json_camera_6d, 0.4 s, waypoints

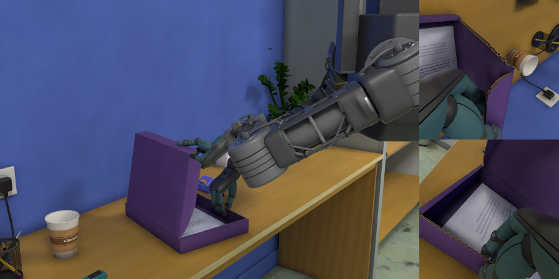R 47 228 1545, 1 97 24, -81 15 -57, 0, tips 15 40 124, 24 52 125, 6 52 125, -10 43 56. L -82 22 1376, -92 -26 29, 26 -96 -4, 0, tips 16 -38 125, 23 -54 125, 6 -50 124, -10 -43 56. Base. Camera 1374, -1 -97 -24
{"right": {"position": [0.047, 0.228, 1.545], "rotation": [0.588, 0.188, -0.787, -0.809, 0.147, -0.569], "gripper": 0.000, "thumb": [0.015, 0.040, 0.124], "index": [0.024, 0.052, 0.125], "middle": [0.006, 0.052, 0.125], "ring": [-0.010, 0.043, 0.056]}, "left": {"position": [-0.082, 0.022, 1.376], "rotation": [-0.292, -0.037, -0.956, 0.263, -0.964, -0.043], "gripper": 0.000, "thumb": [0.016, -0.038, 0.125], "index": [0.023, -0.054, 0.125], "middle": [0.006, -0.050, 0.124], "ring": [-0.010, -0.043, 0.056]}, "base": [0.000, 0.000, 0.000]}

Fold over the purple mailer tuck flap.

{"right": {"position": [0.048, 0.228, 1.545], "rotation": [0.587, 0.188, -0.787, -0.809, 0.149, -0.568], "gripper": 0.000, "thumb": [0.019, 0.070, 0.108], "index": [0.021, 0.040, 0.119], "middle": [0.005, 0.034, 0.114], "ring": [-0.010, 0.043, 0.056]}, "left": {"position": [-0.081, 0.031, 1.376], "rotation": [-0.302, 0.010, -0.953, 0.208, -0.975, -0.076], "gripper": 0.004, "thumb": [0.016, -0.037, 0.124], "index": [0.022, -0.057, 0.125], "middle": [0.007, -0.053, 0.124], "ring": [-0.010, -0.043, 0.056]}, "base": [0.000, 0.000, 0.000]}
